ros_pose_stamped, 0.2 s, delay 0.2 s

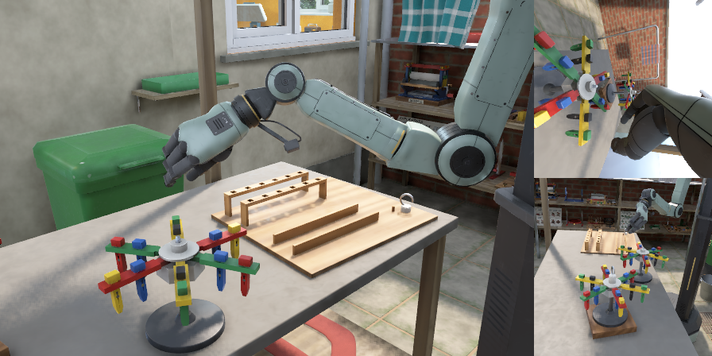R 205 594 267, 46 52 -72, -69 72 7, 20, tips 19 29 149, 20 83 150, 8 52 90, -13 48 79. Base. Camera -681 539 582, 93 -11 -34, -13 -99 -2
pose: {position: {x: 0.2052, y: 0.5941, z: 0.2674}, orientation: {x: -0.334, y: 0.866, z: 0.170, w: 0.331}}
gripper: {position: 0.0197}
thumb: {thumb_x: 0.0193, thumb_y: 0.0291, thumb_z: 0.1489}
index: {index_x: 0.0198, index_y: 0.0835, index_z: 0.1498}
middle: {middle_x: 0.0076, middle_y: 0.0523, middle_z: 0.0896}
ring: {ring_x: -0.0132, ring_y: 0.0485, ring_z: 0.0794}
base: {forward: 0.0000, left: 0.0000, turn_left: 0.000}

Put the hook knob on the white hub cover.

pose: {position: {x: 0.2623, y: 0.5263, z: 0.2486}, orientation: {x: -0.206, y: 0.915, z: 0.110, w: 0.328}}
thumb: {thumb_x: 0.0195, thumb_y: 0.0288, thumb_z: 0.1489}
index: {index_x: 0.0193, index_y: 0.0839, index_z: 0.1498}
middle: {middle_x: 0.0075, middle_y: 0.0523, middle_z: 0.0890}
ring: {ring_x: -0.0132, ring_y: 0.0481, ring_z: 0.0787}
